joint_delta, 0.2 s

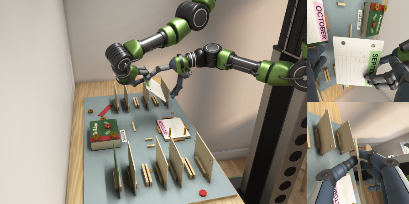R joints -20 40 38 154 100 2, 520 -148 1039, -73 -55 -40, -57 17 80, 0, tips 0 -7 145, 12 7 146, -12 7 146. L joints -54 -9 102 105 50 83, 468 -68 1035, 63 -12 -76, 77 0 64, 120, tips 0 69 146, 12 -68 147, -12 -68 146. Torso joints 817. Base. Camera 726 867 1484, -21 -85 -48, -97 23 1

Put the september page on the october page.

R500500499500500500500t500517491i500486493m500485493 L501512466464505539499t500500500i500500500m500500500 B500500500
